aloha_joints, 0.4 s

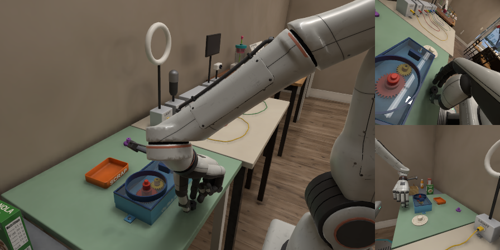R joints -20 -3 136 -59 83 110, 396 -18 31, -1 0 -100, -9 -100 0, 31, tips 21 40 177, 34 93 179, 9 93 178, -14 57 94, -31 55 85. Torso joints 394. Camera 167 475 527, 41 -80 -43, -88 -47 4
[-0.342, -0.056, 2.366, -1.036, 1.446, 1.918, 0.23, 0.021, 0.040, 0.177, 0.034, 0.093, 0.179, 0.009, 0.093, 0.178, -0.014, 0.057, 0.094, -0.031, 0.055, 0.085, 0.394]

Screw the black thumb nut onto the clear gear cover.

[-0.339, -0.041, 2.368, -1.034, 1.424, 1.935, 0.23, 0.021, 0.040, 0.177, 0.033, 0.093, 0.178, 0.009, 0.093, 0.178, -0.014, 0.057, 0.094, -0.030, 0.055, 0.085, 0.394]
